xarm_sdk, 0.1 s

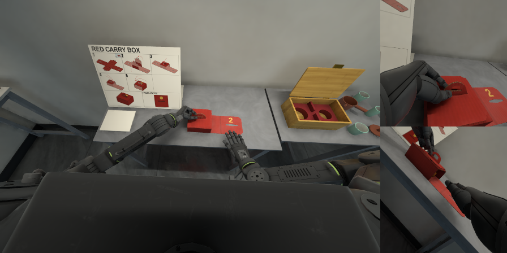R 312 -183 782, 36 8 -93, 90 20 37, 24, tips 45 88 63, 23 120 81, 4 129 86, -15 121 82, -33 103 71. L 458 -8 846, 7 -81 -58, -100 -9 0, 0, tips 13 -31 105, 13 -49 106, 5 -36 63, -9 -34 56, -18 -33 50. Base. Camera 117 2 1376, 47 2 -88, 4 -100 0
right.set_servo_cartesian([311.9, -183.1, 781.7, 158.1, 0.0, 102.7])
right.set_gripper_position(257)
right.move_thumb(45.5, 87.7, 62.8)
right.move_index(22.8, 120.2, 81.1)
right.move_middle(3.7, 129.0, 85.7)
right.move_ring(-14.5, 121.4, 81.9)
right.move_little(-33.4, 103.3, 71.4)
left.set_servo_cartesian([458.4, -8.3, 846.3, -180.0, -54.8, -84.8])
left.set_gripper_position(0)
left.move_thumb(12.9, -30.6, 104.7)
left.move_index(13.3, -48.6, 105.9)
left.move_middle(4.8, -36.1, 62.8)
left.move_ring(-8.7, -33.5, 55.7)
left.move_little(-17.9, -32.9, 50.1)
base.move(0.0, 0.0, 0.0)

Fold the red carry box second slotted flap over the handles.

right.set_servo_cartesian([300.2, -178.9, 762.5, 158.1, 0.0, 102.7])
right.set_gripper_position(258)
right.move_thumb(45.6, 87.7, 62.7)
right.move_index(22.6, 120.1, 81.6)
right.move_middle(3.6, 129.2, 85.5)
right.move_ring(-14.8, 120.7, 82.3)
right.move_little(-33.3, 103.3, 71.4)
left.set_servo_cartesian([458.2, -7.8, 845.7, -180.0, -54.8, -84.7])
left.move_thumb(12.9, -35.6, 104.7)
left.move_index(13.2, -49.0, 105.9)
left.move_middle(4.8, -36.1, 62.7)
left.move_ring(-8.7, -33.6, 55.7)
left.move_little(-17.8, -32.9, 50.3)
base.move(-0.1, 0.0, 0.0)
